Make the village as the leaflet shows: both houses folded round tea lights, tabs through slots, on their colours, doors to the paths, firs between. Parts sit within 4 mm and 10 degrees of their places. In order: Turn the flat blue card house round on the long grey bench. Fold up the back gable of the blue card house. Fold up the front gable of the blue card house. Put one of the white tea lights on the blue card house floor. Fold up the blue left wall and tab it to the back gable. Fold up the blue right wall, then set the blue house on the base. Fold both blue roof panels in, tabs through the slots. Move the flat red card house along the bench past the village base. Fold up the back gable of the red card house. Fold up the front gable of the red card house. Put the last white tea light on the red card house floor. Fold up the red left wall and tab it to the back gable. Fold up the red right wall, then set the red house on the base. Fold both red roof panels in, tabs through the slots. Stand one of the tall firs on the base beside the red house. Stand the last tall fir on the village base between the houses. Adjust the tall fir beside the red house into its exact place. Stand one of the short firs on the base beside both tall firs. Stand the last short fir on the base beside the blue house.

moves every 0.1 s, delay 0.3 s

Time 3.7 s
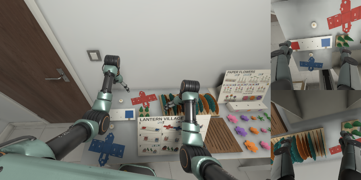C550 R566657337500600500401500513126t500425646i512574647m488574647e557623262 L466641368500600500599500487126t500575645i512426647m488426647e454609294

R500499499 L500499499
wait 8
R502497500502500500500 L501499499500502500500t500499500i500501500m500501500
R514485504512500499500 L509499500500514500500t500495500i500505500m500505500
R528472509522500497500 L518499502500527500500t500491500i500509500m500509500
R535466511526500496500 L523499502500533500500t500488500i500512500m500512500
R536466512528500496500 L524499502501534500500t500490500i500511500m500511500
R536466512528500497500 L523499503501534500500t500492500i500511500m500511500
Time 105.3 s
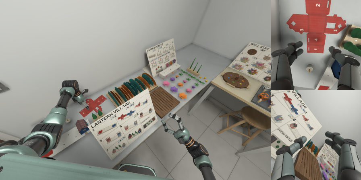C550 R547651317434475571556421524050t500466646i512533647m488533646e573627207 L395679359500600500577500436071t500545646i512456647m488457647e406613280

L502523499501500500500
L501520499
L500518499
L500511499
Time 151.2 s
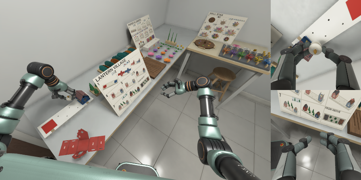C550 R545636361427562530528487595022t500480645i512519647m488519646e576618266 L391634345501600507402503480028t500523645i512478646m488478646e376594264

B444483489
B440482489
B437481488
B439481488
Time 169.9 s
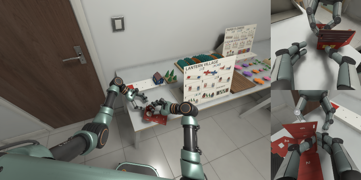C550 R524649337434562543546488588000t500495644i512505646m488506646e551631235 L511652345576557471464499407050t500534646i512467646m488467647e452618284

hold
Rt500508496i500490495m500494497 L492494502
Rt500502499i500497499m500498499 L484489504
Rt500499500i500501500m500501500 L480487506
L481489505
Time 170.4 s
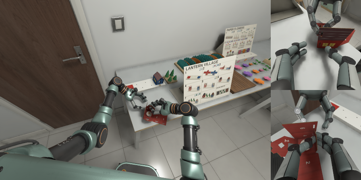C550 R524649337434562543546488588000t500494644i512505646m488506646e551631235 L509652346577557470464499407050t500534646i512467646m488467647e451618284

Rt500498500i500501500m500502500 L488492504
Rt500497500i500502500m500503500
Rt500490501i500509500m500509500 L500499499
Rt500487501i500511500m500509500
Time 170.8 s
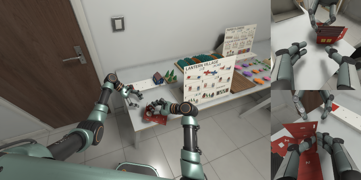C550 R524649337434562543546488588000t500493644i512508646m488507646e552631235 L502647348577557471465499406050t500534646i512467646m488467647e447617286

Rt500490501i500509500
Rt500496500i500504500
Rm500502500
hold
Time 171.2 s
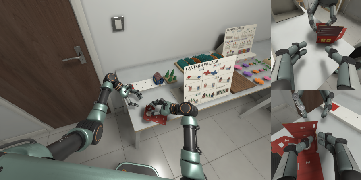C550 R524649337434562543546488588018t500481645i512517646m488516646e551631235 L502647348577557471465499407050t500534646i512467646m488467647e447617286

hold
R505494496t500499500i500502500m500502500 L488489506510499505500t500497499i500501500m500501500
R510489493t500498500m500503500 L475478513519498511500t500493498i500505499m500505499
R515485489 L469473516523497513500t500494500i500505500m500505500
R517483487 L470473516523496513500t500496500m500505500
R519482487 L471475516523497513500t500497501i500504501m500504501
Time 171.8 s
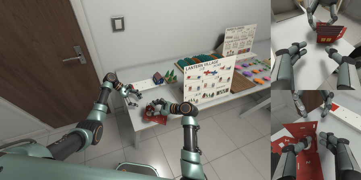C550 R525648336434562543546488588021t500481645i512518646m488518646e554631234 L499645350574563477465506406048t500533646i512468646m488468647e445618285

R520480488t500495500i500505500m500505500 L471475516523497514500t500496500i500508500m500504500
R521479498t500487500i500514500m500513500 L471475516522497513500t500495500i500505500m500505500
R519479508i500513500 L473477514521497512500t500495500i500505500m500505500
R512486508 L482486509513498508500t500495500i500504500m500505500
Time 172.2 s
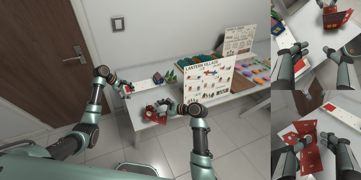C550 R533641332434562543546488588024t500479645i512520646m488520646e566631232 L486634358560580505466531411037t500527645i512473647m488473647e441620283

R504494503 Lt500499500i500501500m500501500
L499498500501500501500t500494498i500505499m500505499
Lt500497499i500502499m500502499
R500499499 Lt500492497i500506498m500506498
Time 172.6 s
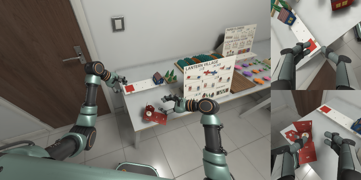C550 R539634334434562543546488588049t500467645i512532647m488532646e574629235 L476627364548584526464546419025t500521645i512479647m488479647e439620282

Lt500502501i500499500m500499500
Lt500499500i500502500m500502500
Lt500504502i500498501m500498501 B498498501
Lt500503501m500499501 B494491504
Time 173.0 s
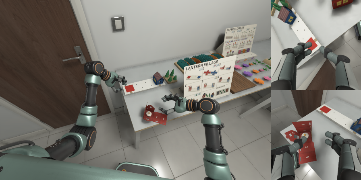C550 R539634334434562543546488588050t500466645i512533646m488533646e574629235 L476627364547584526463546419016t500516643i512483645m488483645e439620282

Li500498501 B487482507
B481472511
B474463514
B470456517
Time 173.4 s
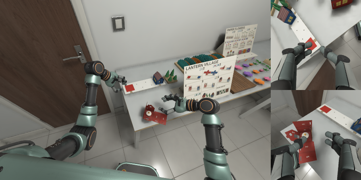C550 R540634333434562543546488588050t500466645i512533646m488533646e575629234 L477627363548584526463546419021t500520645i512482646m488481646e441620280

B466451519
B464447520
B462445521
B461443522
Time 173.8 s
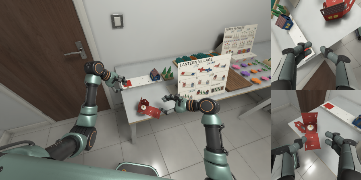C550 R539634333434562543546488588050t500466645i512533646m488533646e574629235 L476627364548584526463546419022t500520645i512481647m488481647e439621282

B463446521
B464448520
B468453518
B472459516
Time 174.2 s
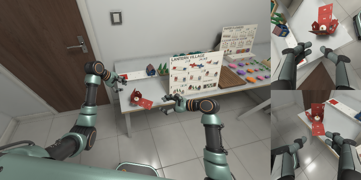C550 R539634334434562543546488588050t500466645i512533646m488533646e574629236 L476627364547584526463546419022t500520645i512481647m488481647e439621282

B478467513
B484477509
B490487505
hold
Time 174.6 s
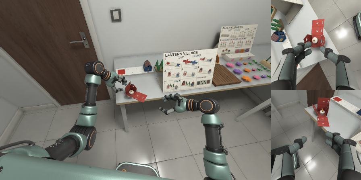C550 R539634334434561543546488588050t500466645i512533646m488533646e573629237 L476627364547584527463546419022t500520645i512481647m488481647e438620283

L497500500500500499500
hold
hold
hold
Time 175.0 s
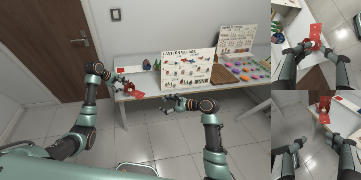C550 R539634334434562543546488588050t500466645i512533646m488533646e574629236 L476627364548584526463546419022t500520645i512481647m488481647e439620282

hold
hold
hold
R491506518500499498500 L497510496506499503500
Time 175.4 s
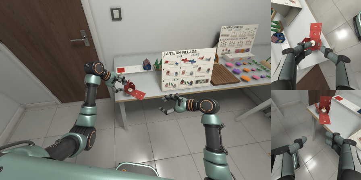C550 R539634334434562543546488588050t500466645i512533646m488533646e574629235 L476627364548584527464546419022t500520645i512481647m488481647e439621282

R482512536499497496500 L496519493511498506500
R476514544499496495500 L494525491514498508500
R476515544499496495500 L494523493514498508500
R477515543499497495500 L496515494509498505500
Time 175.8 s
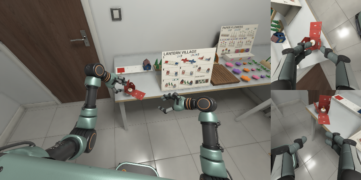C550 R536637341435563541544488589050t500466645i512533646m488533646e566629243 L475631363544583533463551422022t500520645i512481647m488481647e440624276

R478514542499497495500
R479515543499497494500
R480514541499497495500
R488508525
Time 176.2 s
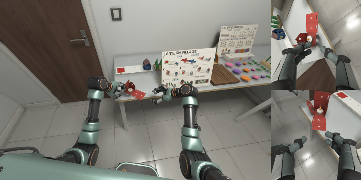C550 R526644359437568536538487592050t500466645i512533646m488533646e554623262 L474638361537581545460558429022t500520645i512481647m488481647e444628265

R497502507500500498500
R501499499
hold
hold
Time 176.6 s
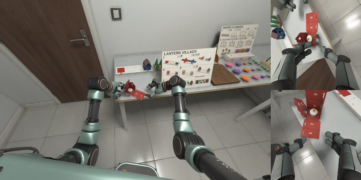C550 R521648370439572533534486593050t500466645i512533646m488533646e551616272 L474638361537581545460558428022t500520645i512481647m488481647e444628264

hold
hold
L501499500
hold
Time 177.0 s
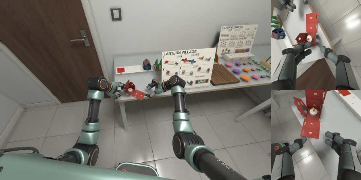C550 R520648371439572533534486593050t500466645i512533646m488533646e551617272 L474638361537581545460558428022t500520645i512481647m488481647e444628265

hold
hold
R499506500501499500500 L505510504
R499512501501498500500 L510521510
R499515501500497500500 L513527514
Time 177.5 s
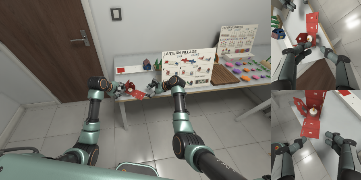C550 R521648371439572533534486593050t500466645i512533646m488533646e550617272 L474638361537581545460558429022t500520645i512481647m488481647e444628265

R498515502500497501500 L512525514t500497500i500502500m500503500
R498515502501497501500 L509519509t500497499i500503499m500503499
R498514501501497500500 L506511505t500498500i500502500m500502500
R499508499 L503504502t500496499i500504499m500504499
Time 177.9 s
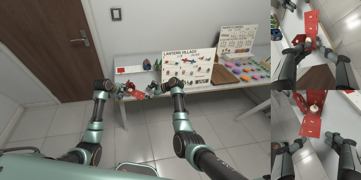C550 R520654371438572531531486594050t500466645i512533646m488533646e551616273 L478648367537581545460557428022t500520645i512481647m488481647e448627266

R500502499 L501500500t500500501i500500501m500500501
Lt500496499i500503499m500503499
Lt500498501i500503501m500503501
Lt500496500i500504500m500504500
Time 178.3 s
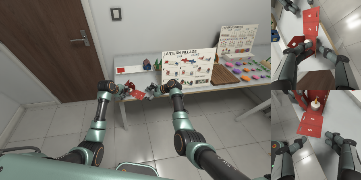C550 R519658372437571530528485595050t500466645i512533646m488533646e552615274 L480651368537581545460558429015t500517645i512484646m488484646e449627266

Lt500497501i500504501m500504501
Lt500496500i500505500m500505500
Lt500496500i500505500m500505500
Lt500495500i500506500m500506500
Lt500496500i500505500m500505500
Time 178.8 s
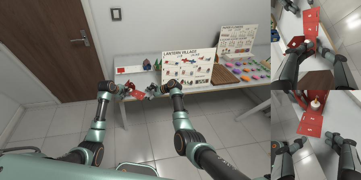C550 R519658372437572530528485595050t500466645i512533646m488533646e552615275 L480651368537581545460558428006t500512645i512489647m488489647e449627266

Li500502500m500502500
Lt500495497i500504497m500504497
Lt500489494i500508495m500508495
Lt500485492i500512494m500512494
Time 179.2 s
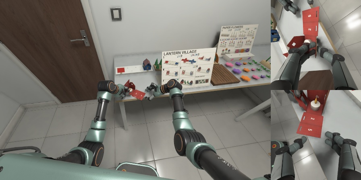C550 R519658372437571530528485595050t500466645i512533646m488533646e552615275 L480651368537581545460558429000t500509646i512493647m488493647e449627266

Lm500511495
hold
hold
hold
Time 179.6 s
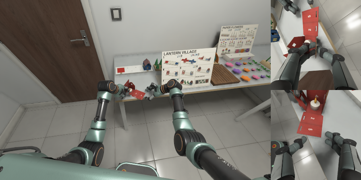C550 R519658372437571530528485595050t500466645i512533646m488533646e552615275 L480651368537581545460558428000t500507644i512494646m488494646e449627266

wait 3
L501496502493500502500
L502494505487501503500
L503493508483501504500
L503495509482501506500
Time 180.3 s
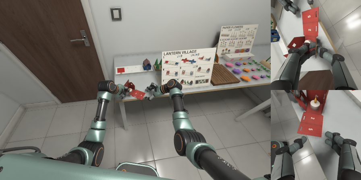C550 R519658372437571530528485595050t500466645i512533646m488533646e552615275 L480651369536583542460555426000t500507644i512494646m488494646e450626269

L504494509483501507500
L504495508483501508500
L505496508484501508500
L504497508485500508500
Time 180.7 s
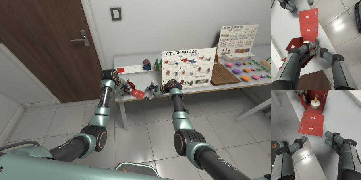C550 R519658372437572530528485595050t500466645i512533646m488533646e552615274 L481649372530593520455532416000t500507645i512494646m488495646e453617285

L504498507486500507500
L503498505489501505500
L500498503493501501500
L498497501496500498500
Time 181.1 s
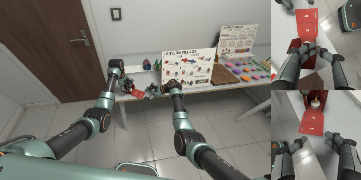C550 R519658372437572530528485595050t500466645i512533646m488533646e552615274 L483648375519598497453507412000t500507644i512494646m488495646e456604299

L497497500498500496500
R499499499500499500500 L497498500498500495500
R494499502500498500500
R490499506500498500500
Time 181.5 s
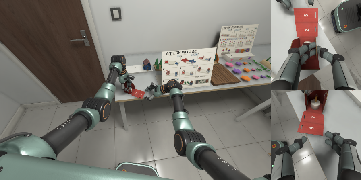C550 R519658372437571530528485595050t500466645i512533646m488533646e552615274 L483648376520597489452500412000t500507645i512494646m488495646e456598304

R487498508500498500500
R488499507500498500500
R492499504501500504500 L502500497502500503500
R498500501501504508500 L504500497503500507500i500512494m500509496
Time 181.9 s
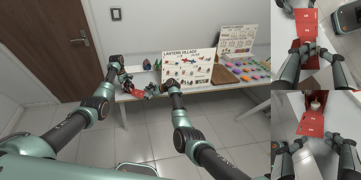C550 R516658374436572528526485596050t500466645i512533646m488533646e551612277 L482648376523597488452501412000t500507645i512494646m488495646e454597305

R502501500501506510500t500503500 L506501496503500508500
R502500500501507510500 L505501498503500508500
R501495500502507512500t500505500 L503501498502500505500
R499488501502508513500t500503500i500499500m500499500
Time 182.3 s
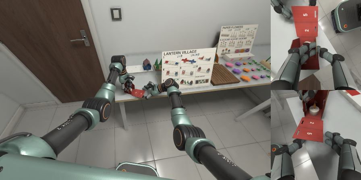C550 R514659375431566530530487595053t500463645i512533646m488533646e552612278 L483648376516598491452500412000t500507645i512494646m488495646e457599303

R496484501502508514500t500501500i500500501m500500501
R492484502502508515500i500500501
R487490504502507514500i500501500
R483497507502505512500i500500499
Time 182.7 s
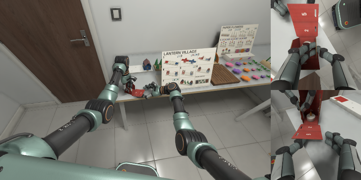C550 R513655376424552539541492591050t500466645i512533647m488533646e553616273 L484649376511599493452499412000t500507645i512494646m488495646e460599302

R480504508501504509500
R482507507501504507500
R488505504
R496502500500501502500
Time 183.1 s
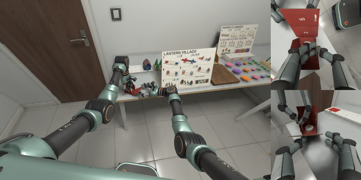C550 R507653379420537547550498587050t500466645i512533646m488533647e551616273 L484649376511599493452499412000t500507645i512494646m488495646e459599302

hold
hold
Rt500499500
hold
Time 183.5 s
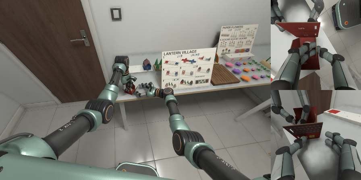C550 R504655380419534549552500586050t500466645i512533646m488533647e551615274 L484649376511599493452499412000t500507645i512494646m488495646e460599302

R499498499
R499497498
hold
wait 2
R499498501499499497500 L500499499
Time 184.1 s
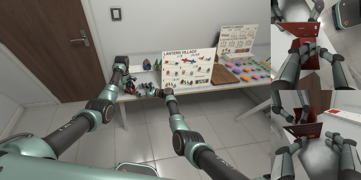C550 R504654380419534549552500586051t500466645i512533646m488533647e550615274 L484649376511599493452499412000t500507645i512494646m488495646e460599302

R498498502498498495500
R498497502498498496500
hold
Rt500500501 L500499499
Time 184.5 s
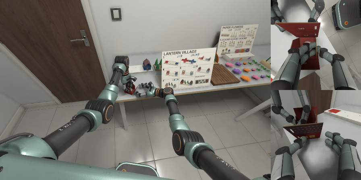C550 R503654381420537547550499586051t500465645i512533646m488533647e550614275 L484649376511599493452499412000t500507645i512494646m488495646e460599302

hold
hold
Rt500501500
L500500499
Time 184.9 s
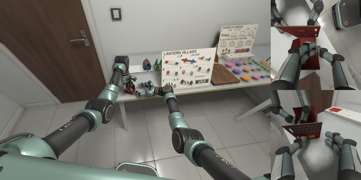C550 R503654381420539546550500587051t500465646i512533646m488533647e550613276 L484649376511599493452499412000t500507645i512494646m488495646e460599302

hold
L500499499
Lm500508497
hold
Rt500500499
R498497500
R495496502
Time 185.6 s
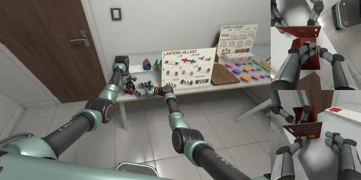C550 R503654381420539546550500587050t500466646i512533646m488533647e550613276 L484649376511599493452499412000t500507644i512494646m488495646e460599302

R494496503
R494496502
R495496501
R496497501
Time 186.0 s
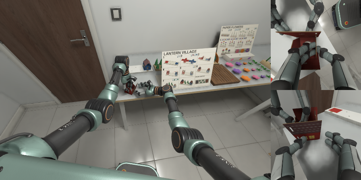C550 R502653382420539546550500587050t500466645i512533646m488533647e549612277 L484649376511599493452499412000t500507645i512494646m488495646e460599302

R497498500
R499498499
R505498496t500500501
R510499494
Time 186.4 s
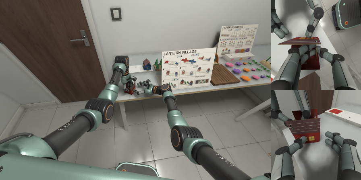C550 R500653383420539546550500587050t500466645i512533646m488533647e548612278 L484649376511599493452499412000t500507645i512494646m488495646e460599302

R509500494
hold
hold
hold
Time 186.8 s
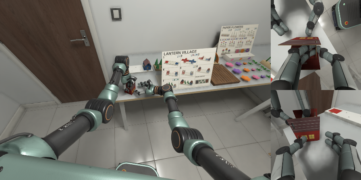C550 R503653382420539546550500587050t500466646i512533646m488533647e550613276 L484649376511599493452499412000t500507645i512494646m488495646e460599302

R511492493 L500498499
R522486486 L500497498
R525483476 L500495498
R521483467 L501494498
R515484459 L501490498503500499500
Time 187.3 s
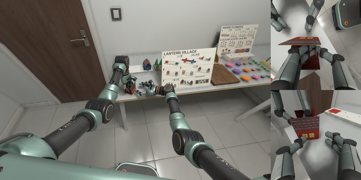C550 R508650379420539546550500587050t500466646i512533646m488533647e551616272 L484648376511599493452499412000t500507645i512494646m488494646e460599302

R511485454 L501486498505497498500
R509486451 L504485498504491498500
R508486451 L507486499502484499500
R508486452 L510488499501481500500
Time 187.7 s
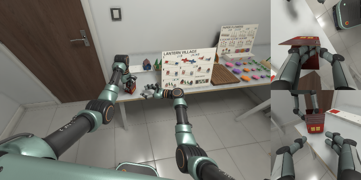C550 R515643363421539546550499587050t500466646i512533646m488533647e553625257 L485645375513599496453503412000t500507644i512494646m488494646e460601301

R508488455500499501500 L510490499500480500500
R504492471 L510490499500480500500
L510490500500480500500
L510491500500481500500
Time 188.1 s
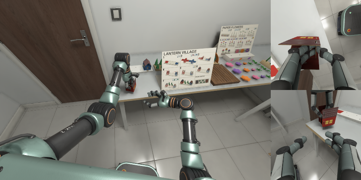C550 R519638344420539546550499587050t500466646i512533646m488533647e555630239 L489640376514599502477505403000t500507644i512494646m488494646e463601299

R500500501 L509491500500482500500
L505494500501488500500
L502497499
L500499498
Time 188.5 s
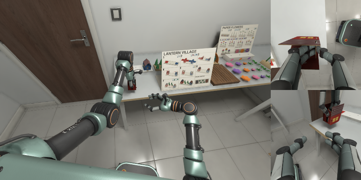C550 R519637341420539546549500587050t500466646i512533646m488533647e555631237 L493636376513599505505505400000t500507644i512494646m488494646e466600298

R499499499
hold
hold
hold
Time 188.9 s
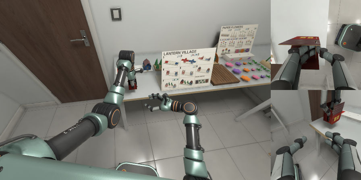C550 R519637341420539546549500587050t500466646i512533646m488533647e556631237 L493636376512599507509505401000t500507644i512494646m488494646e467600298

R500500499
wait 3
B503502500
B510506500
R499499500 B521513500
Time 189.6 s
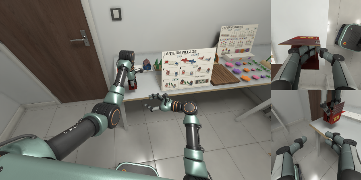C550 R519638341420539546549500587050t500466646i512533646m488533647e556631237 L493636376512599506509505401000t500507644i512494646m488494646e467600298

B532519500
B542525500
B550530501
B554533501
